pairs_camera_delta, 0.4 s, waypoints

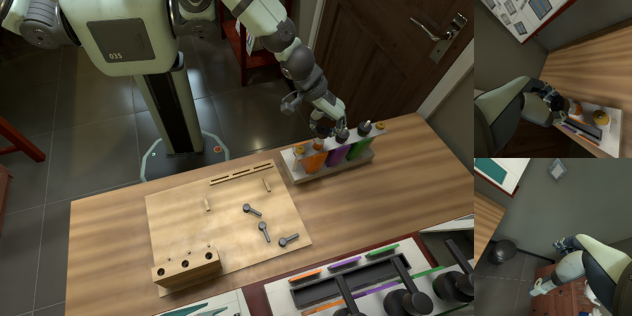R -619 -76 425, 4 54 84, -22 83 -52, 81, tips 13 -10 103, 18 89 104, 3 90 105, -11 90 102. L 220 -72 685, 3 53 85, -95 -24 19, 28, tips 13 -19 105, 20 -59 105, 5 -59 105, -8 -36 46. Base. Camera 1536, -3 -54 -84

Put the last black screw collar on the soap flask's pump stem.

R: position x=+1 y=+0 z=+0 rotation rx=+0.0 ry=-0.1 rz=+0.0 | L: position x=+3 y=+13 z=+20 rotation rx=-0.5 ry=-0.3 rz=+0.2 grip=-15 thumb thumb_x=+1 thumb_y=-11 thumb_z=-2 index index_x=-1 index_y=+7 index_z=-1 middle middle_x=+0 middle_y=+4 middle_z=-1 ring ring_x=+0 ring_y=+0 ring_z=+0 | base forward=+0 left=+0 turn_left=+0.0
